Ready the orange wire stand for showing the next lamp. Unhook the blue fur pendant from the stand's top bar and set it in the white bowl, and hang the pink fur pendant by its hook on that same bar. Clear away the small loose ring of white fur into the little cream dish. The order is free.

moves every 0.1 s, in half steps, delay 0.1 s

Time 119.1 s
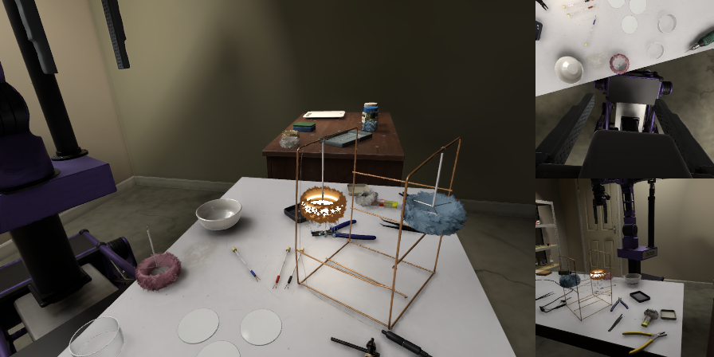C522 R440497352500600500438500422080e363422393

hold
R512502501498500499500
R529506502496502495500
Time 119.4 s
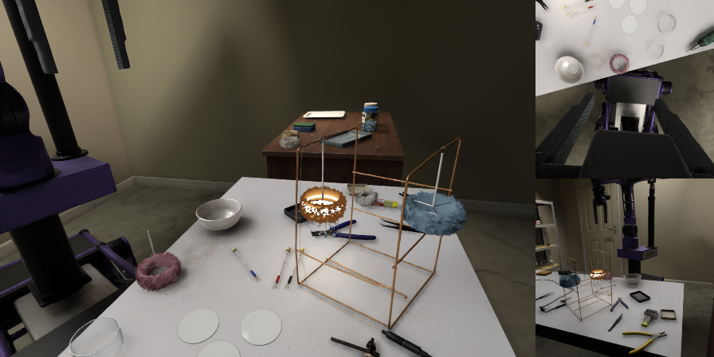C522 R440497352501600499438500422080e363422393

R554510501493502492500
R579512502490504487500
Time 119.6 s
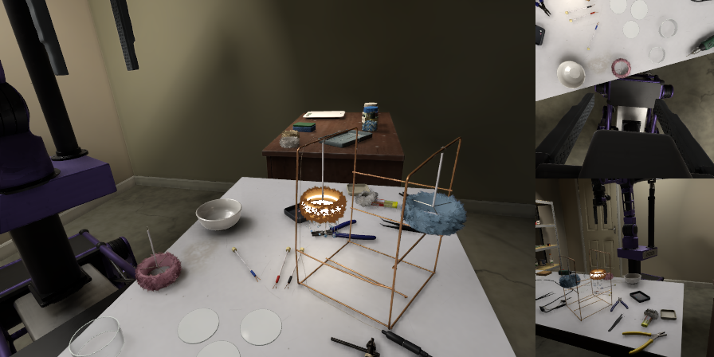C522 R443498352502600498437500422080e365422392

R596518506487504485500
R602518505487504485500
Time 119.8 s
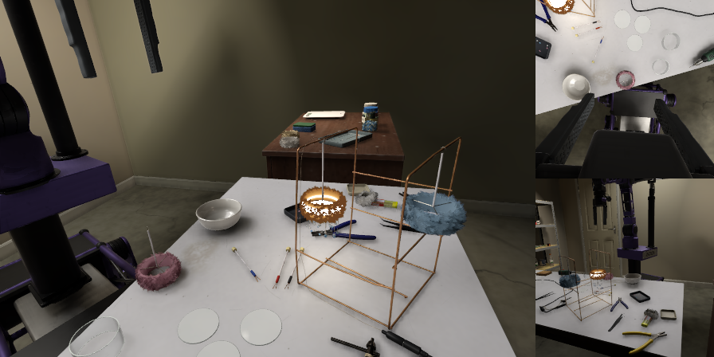C522 R454499352508599493436500423080e369423391

R605518505488504483500
R605518505486504482500
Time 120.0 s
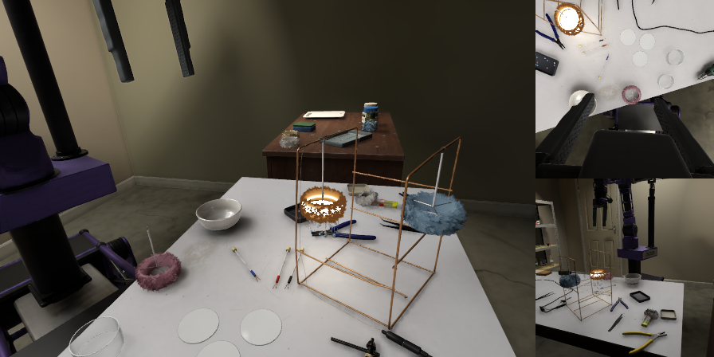C522 R465501353513598488435499424080e374424389

R605518505485504481500
R606518506485504483500
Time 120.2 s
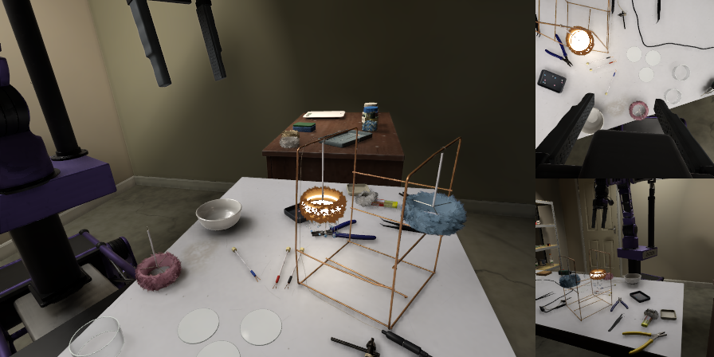C522 R477503353519597482433500425080e380426387

R605516505485506483500
R605516505485506483490
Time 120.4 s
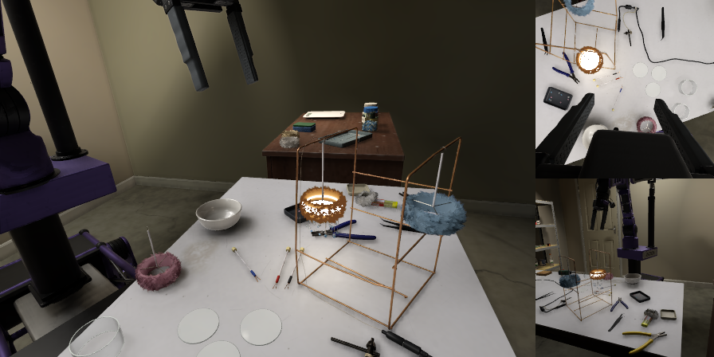C522 R489505354524594477432499427080e388428386

R603516503485504483500
R603518503485504483471
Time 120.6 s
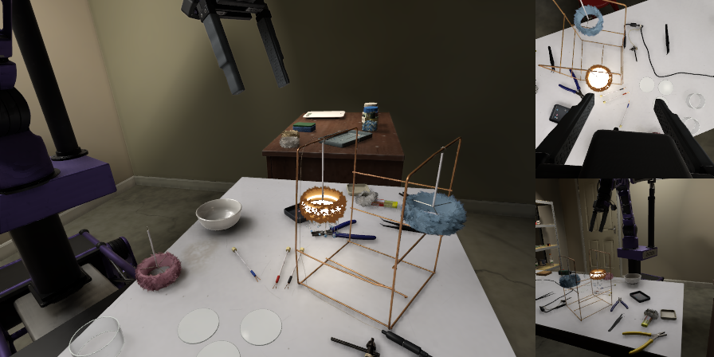C522 R500507354529591471430499428080e395431386

R603518503483504482500
R603516503483504482460
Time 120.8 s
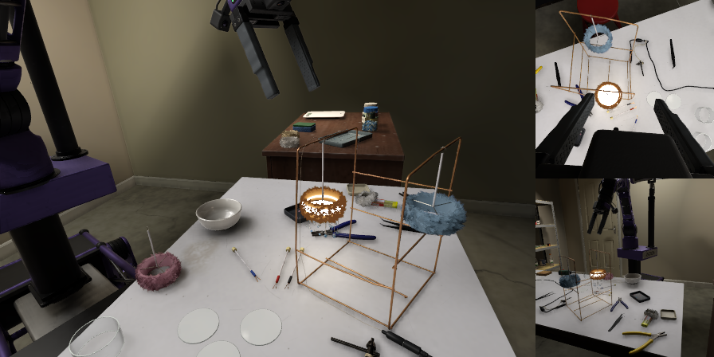C522 R512509355534588466429500429078e403435387

R603516501485504483461
R602518498484504485470
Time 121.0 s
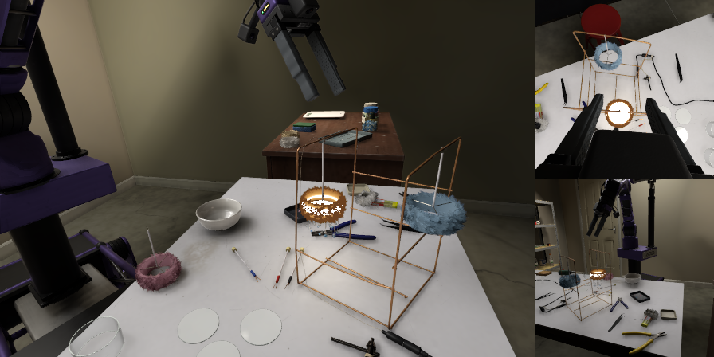C522 R523510355539583460428500430049e411441389

R593526491485504486500
R576534480490502490500
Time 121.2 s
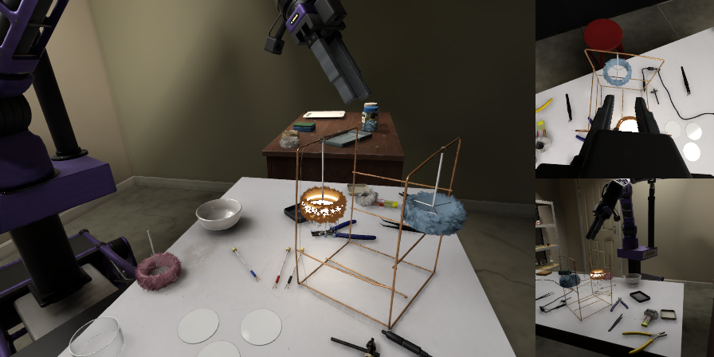C522 R534513355542579455427500432026e419448391

R560540468
R548544461
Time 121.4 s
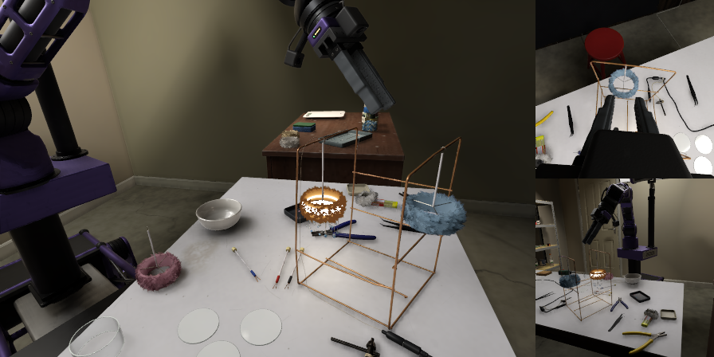C522 R542517352544576452427500432026e426455392

R535542464500500497500
R525532471
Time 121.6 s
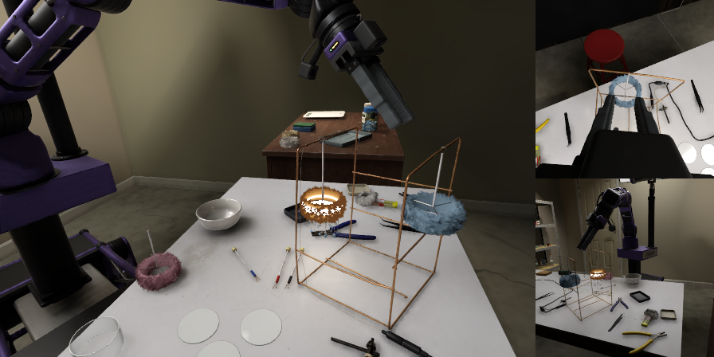C522 R547522348544576452427500432026e431462389

R513518483
hold
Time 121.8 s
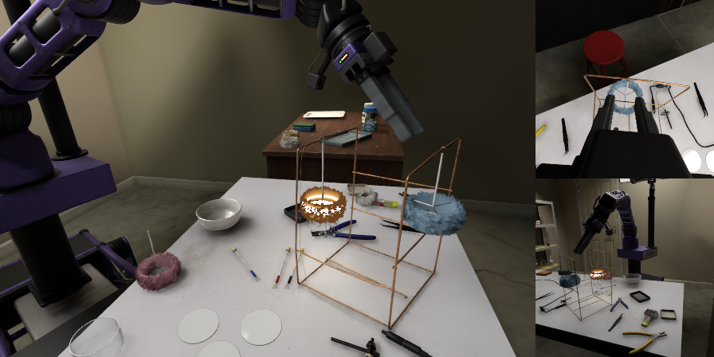C522 R549525345544576452426500432026e434467388

R501500498
hold
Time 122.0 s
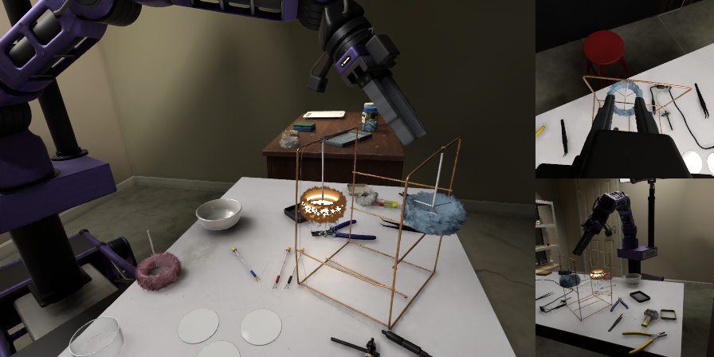C522 R549525345545575452427500432026e435468387

hold
hold
R506510492500500500497
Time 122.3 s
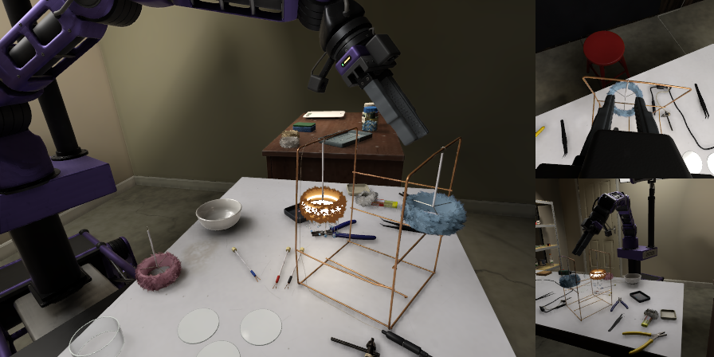C522 R549525345545575452427500432026e435468387

R512518484498502499494
R515526481
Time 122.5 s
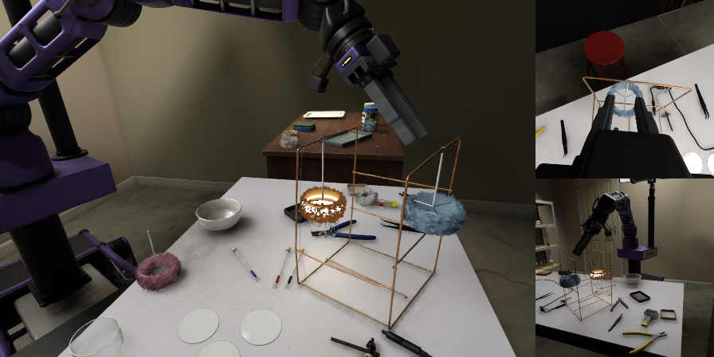C522 R550526344545575452427500432025e435469387

R516524479498500499497
R517526478497500498500
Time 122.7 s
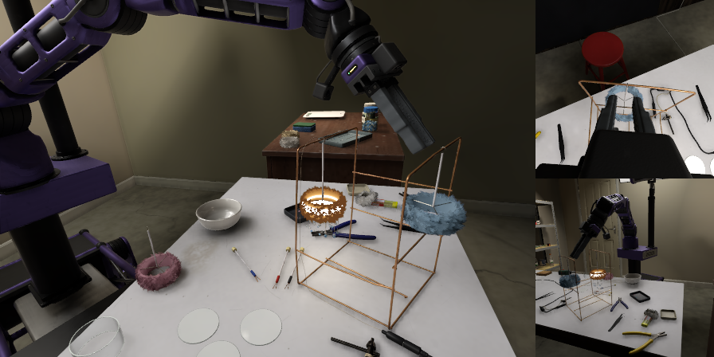C522 R552528342545575451426500433020e437473386

R516526479497500498497
R516524482
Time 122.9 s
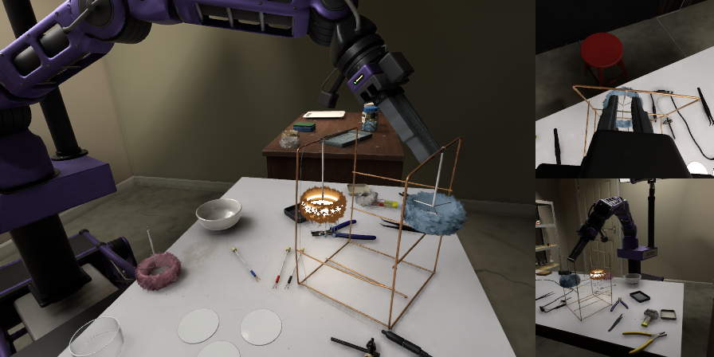C522 R553531339545574450426500433017e438476385

R513520483
R507512490498500499500
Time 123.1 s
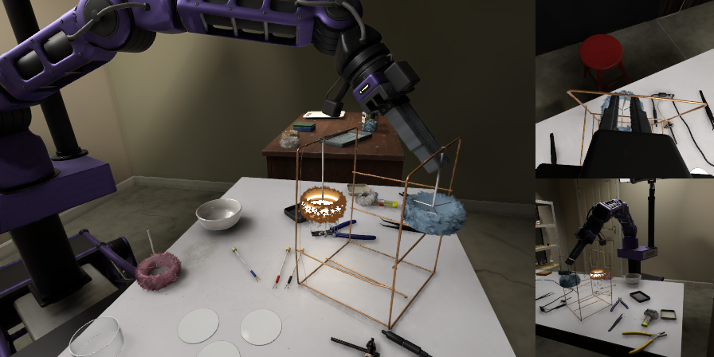C522 R555533338546574450426500433014e440481384

hold
hold
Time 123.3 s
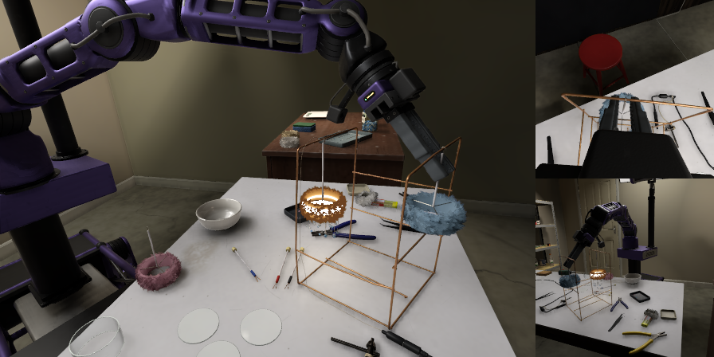C522 R556535336546573449426500433014e441483383

R500500500500500500495
hold
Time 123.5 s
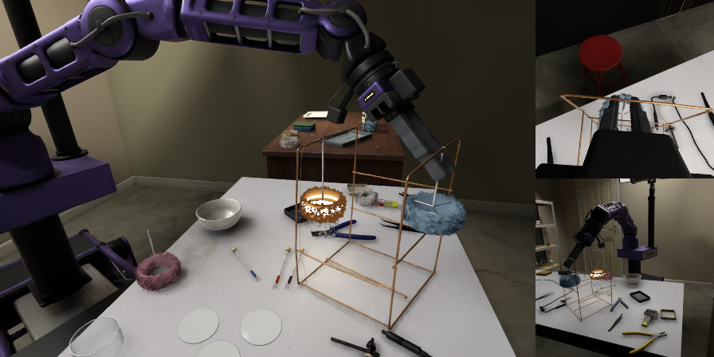C522 R556535336546573449426500433014e441483383

hold
hold
hold
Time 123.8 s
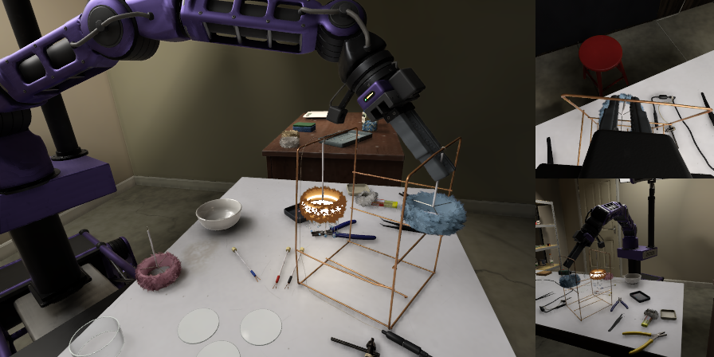C522 R556535336546573449426500433014e441483383

R500500500500500500497
hold
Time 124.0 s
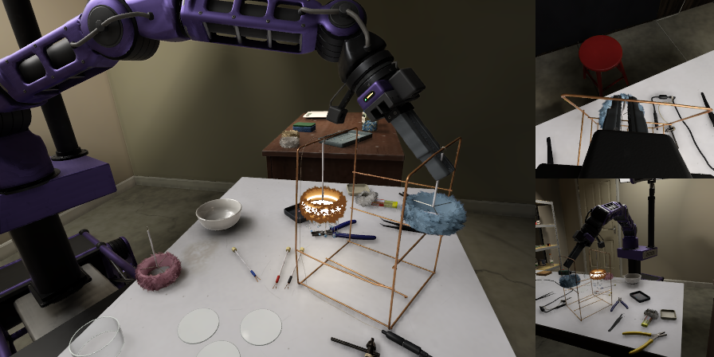C522 R556535336546573449426500433008e441483383

R500500500500500500497
hold
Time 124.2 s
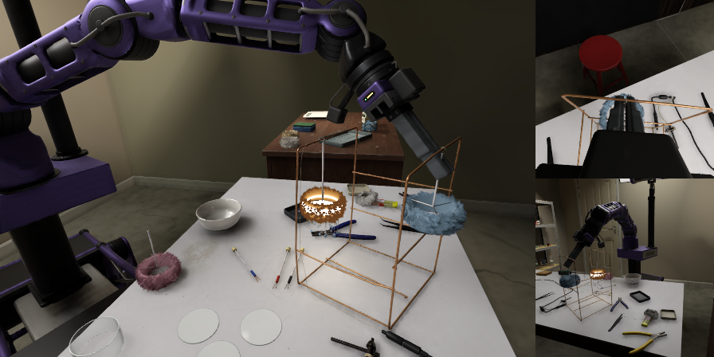C522 R556535336546573449426500433002e441483383

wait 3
R500498500
R499496502
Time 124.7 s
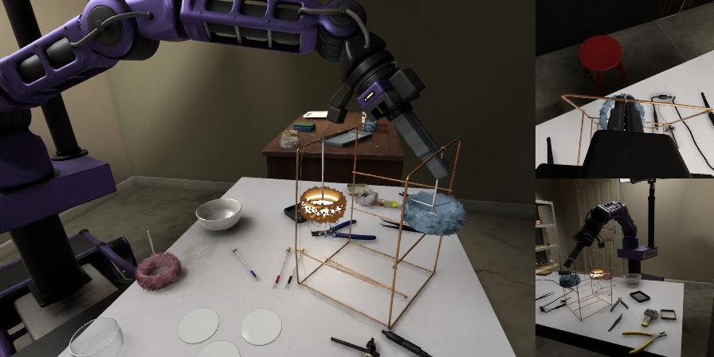C522 R556535336546573449426500433001e441483383

R498494503
R498494503
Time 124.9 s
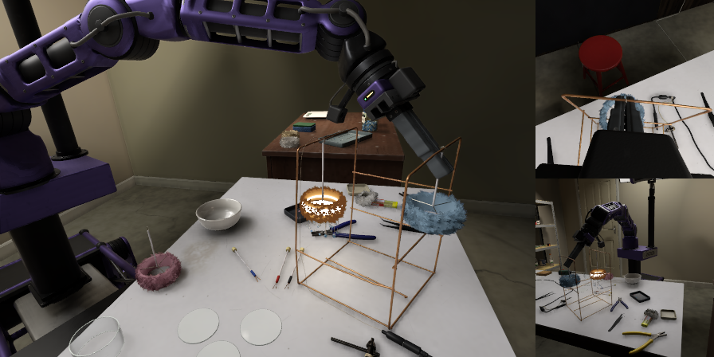C522 R556535336546573449426500433001e441482384

R496496505
R495498506
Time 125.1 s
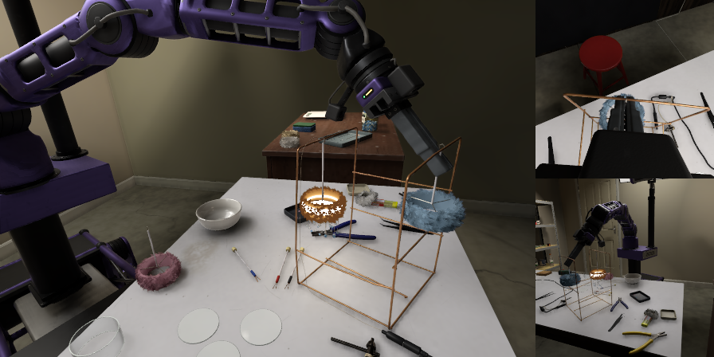C522 R556534337546573449426500433001e440481384

R494496508
R494494508
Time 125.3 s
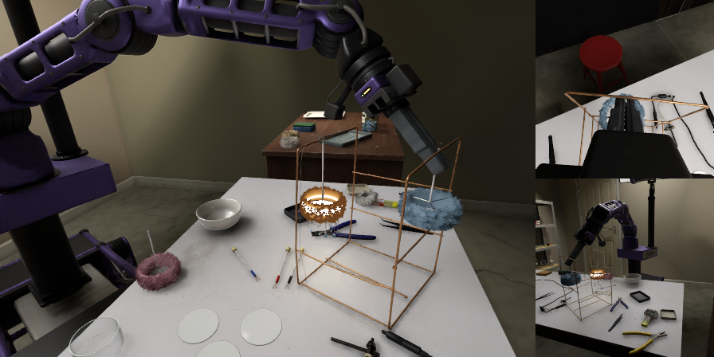C522 R555534337546573449426500433001e440480384

R493490510
R490492510
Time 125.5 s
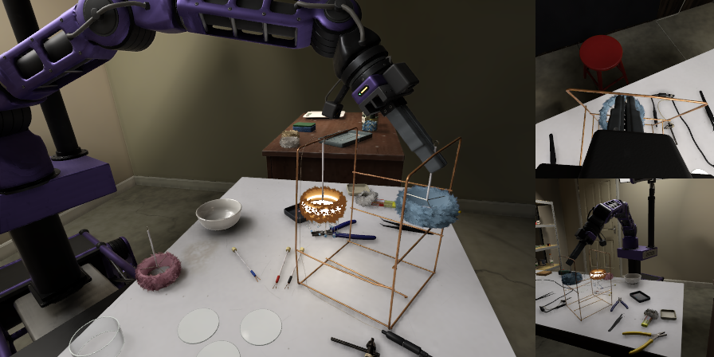C522 R555534338546573449426500433001e439478385

R492494507
hold
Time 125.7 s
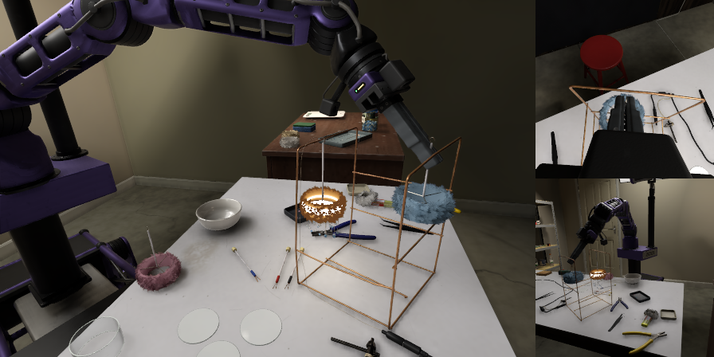C522 R553532339546573449426500433001e438476386

hold
hold
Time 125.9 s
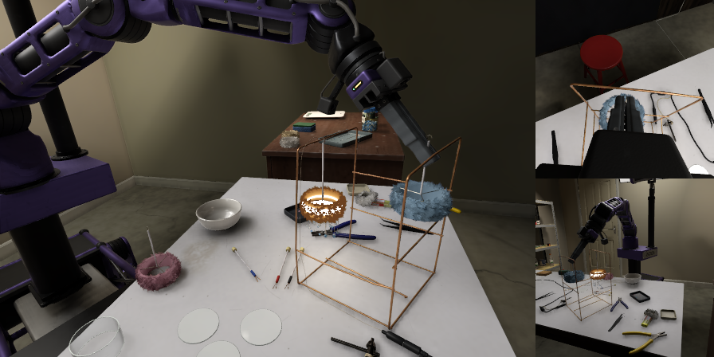C522 R553532340546573449426500433001e438475386

R495482506
R489462514
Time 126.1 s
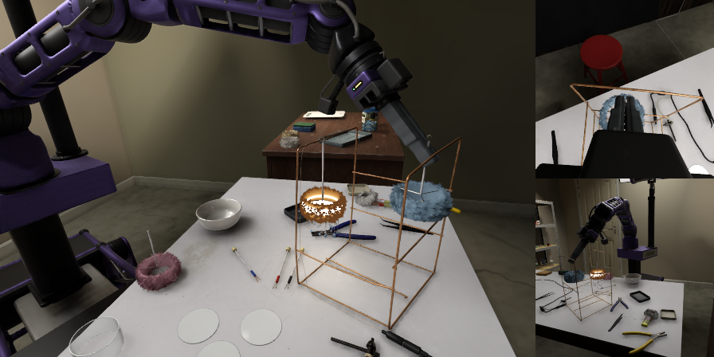C522 R553532340546573449426500433001e438475386

R480436523
R474420531
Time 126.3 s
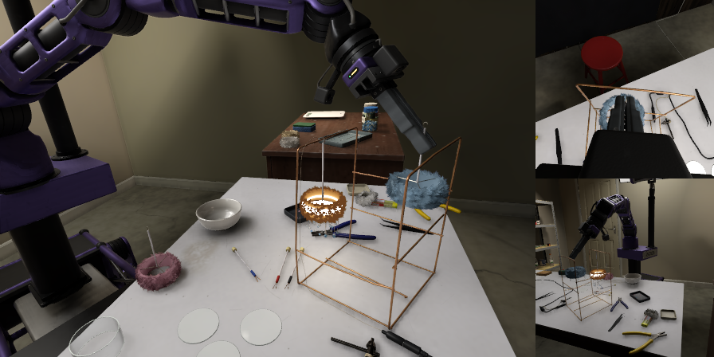C522 R551526342546573449426500433001e437472387

R469406537
R466408537
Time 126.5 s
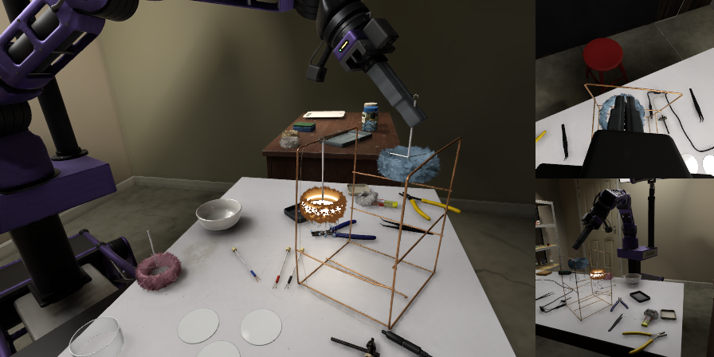C522 R548517345546573449426500433001e433466389

R461424538502490501500
R456442542502478501500
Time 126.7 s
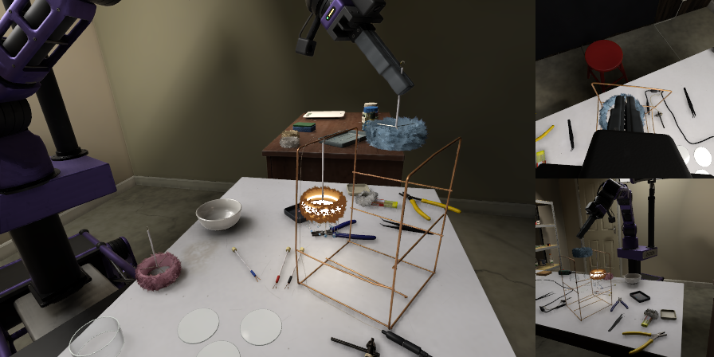C522 R544507349547573450427500432001e429459391

R448464541500462500500
R442486546500448500500
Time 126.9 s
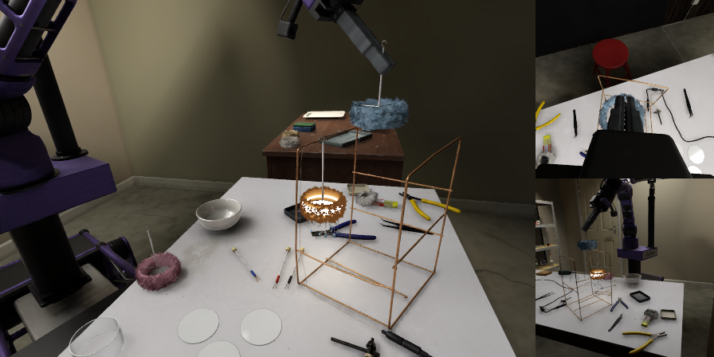C522 R539501354552573455434500425001e422450391

R435494549500442500500
R433498552502442501500
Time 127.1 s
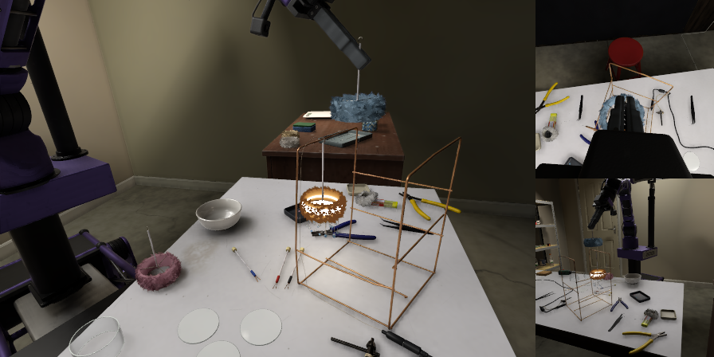C522 R532501359560573467452500412001e411441389

R431500551502442501500
R431500548503440500500
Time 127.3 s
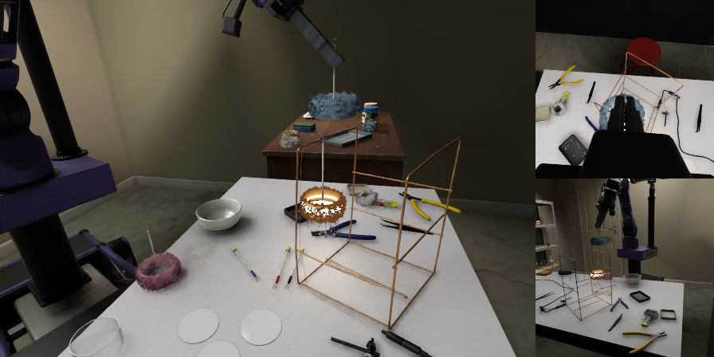C522 R525501365566573481472500404001e401434385

R434504547503442500500
R436508544502442501500
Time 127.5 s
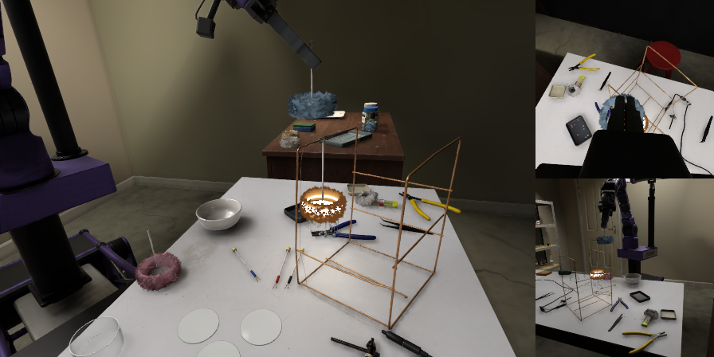C522 R517501370568573496494500400001e392431380

R442518543502442501500
R445526539503440500500
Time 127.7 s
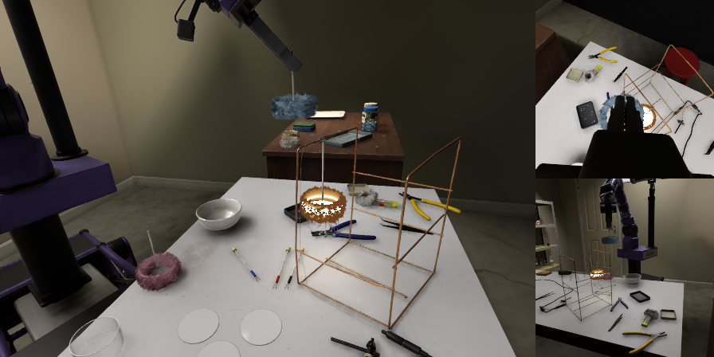C522 R510502375567573510516499401001e385429375

R450534535503440500500e482526418
R453538532503440500500
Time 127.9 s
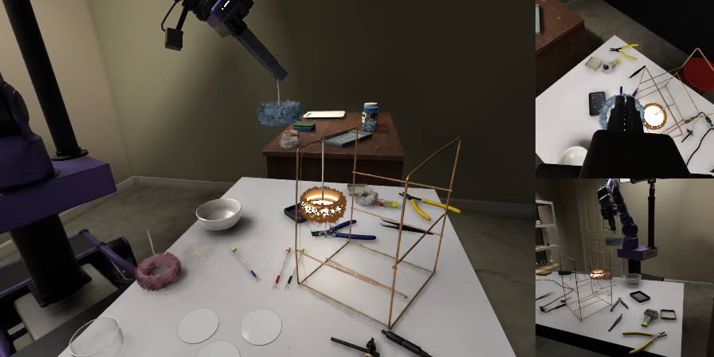C522 R504506379563573525537499407001e382431367

R452542534501440498500
R453544529501440498500
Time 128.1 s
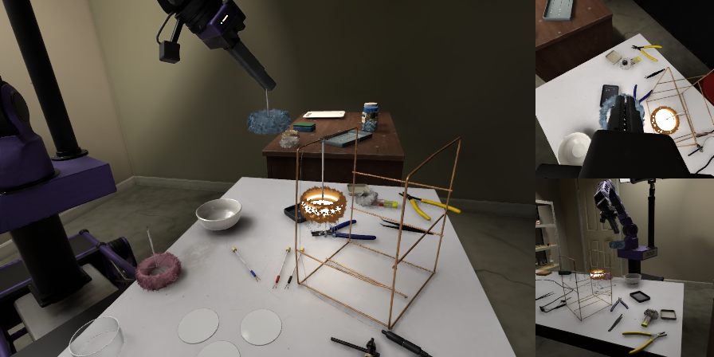C522 R499511383556573539557500418001e381434358

R451546531500440500500
R450548530500440500500
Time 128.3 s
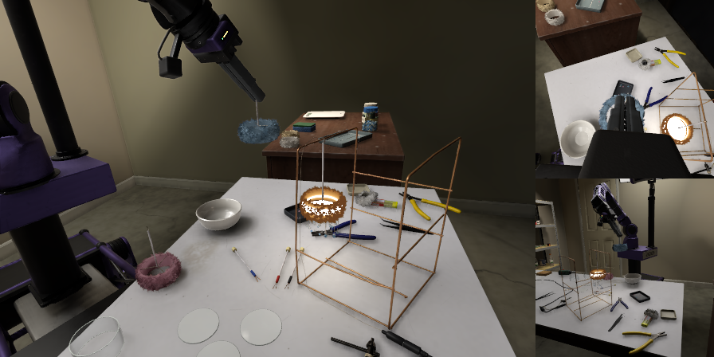C522 R494516387546573550574499433001e381440349

R449548527500442500500
R452550526502442501500
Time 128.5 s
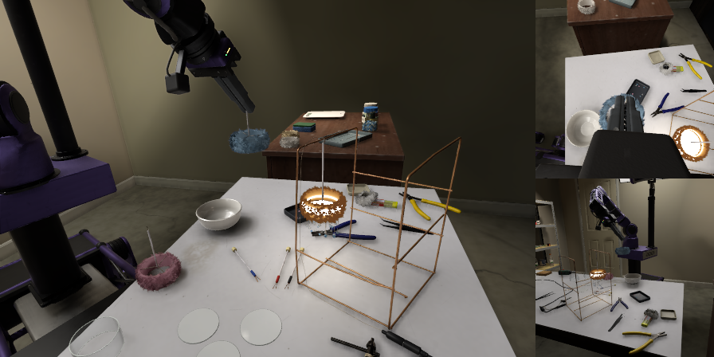C522 R488521390533573559587499452001e383445342

R459556524502448501500
R467564517500460500500
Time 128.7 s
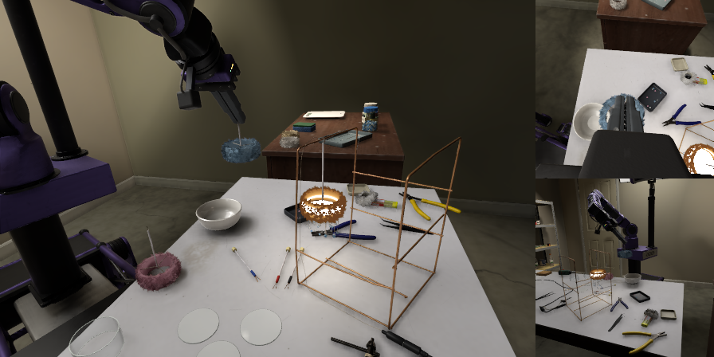C522 R483527393519573566596500472001e387452337

R477578510500476500500
R488586506
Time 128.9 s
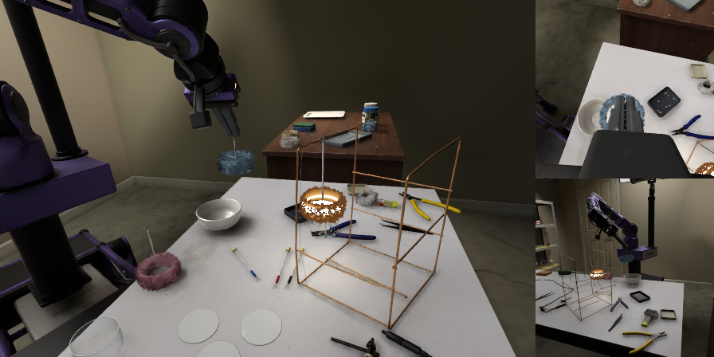C522 R479535394511573568599500485001e391457334

R496574502
R499550502
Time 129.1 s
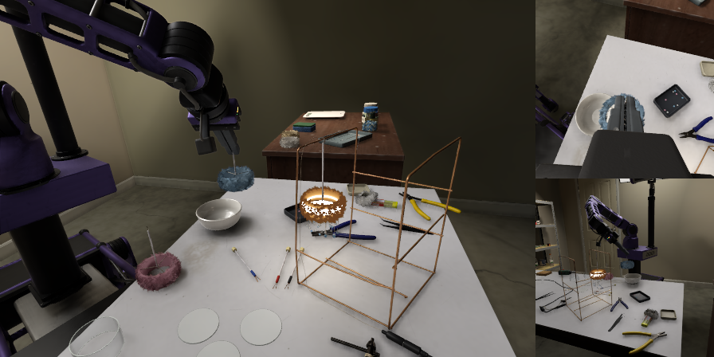C522 R478544395509573568599500487001e394462332

R500526500
hold
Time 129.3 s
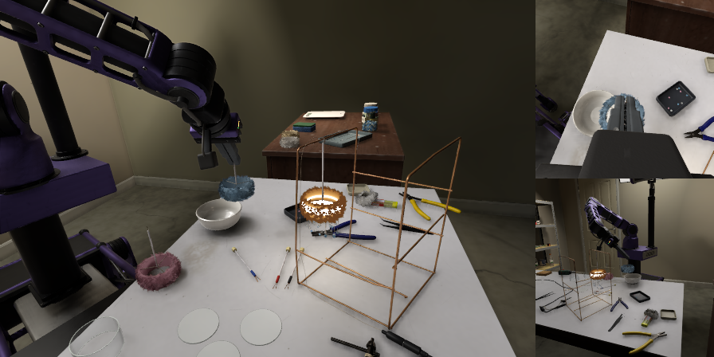C522 R478549395509573568599500486001e396465331

hold
hold
hold
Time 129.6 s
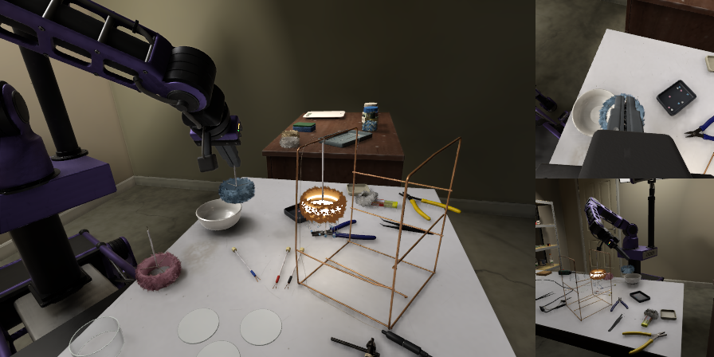C522 R478549395509573568599500486001e396465330

R489504504500490500500
R476510512498476499500
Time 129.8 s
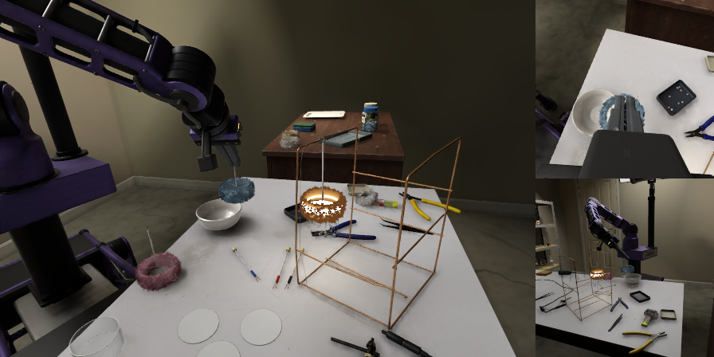C522 R478549395509573568599500487001e396465330

R464516518498466499500
R456518522500458500500
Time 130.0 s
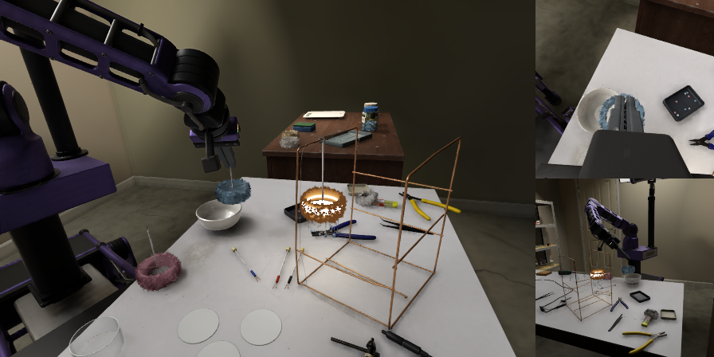C522 R475550396502573568600500498001e397466330

R454524520500456500500
R459530517500460500500
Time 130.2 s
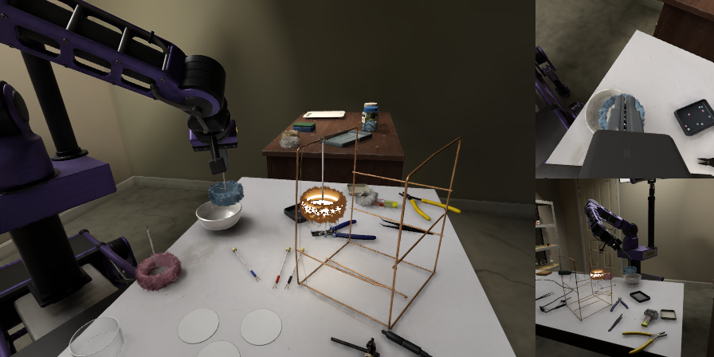C522 R470553399490573567599500515001e400469330

R474540511500476500500
R489548504
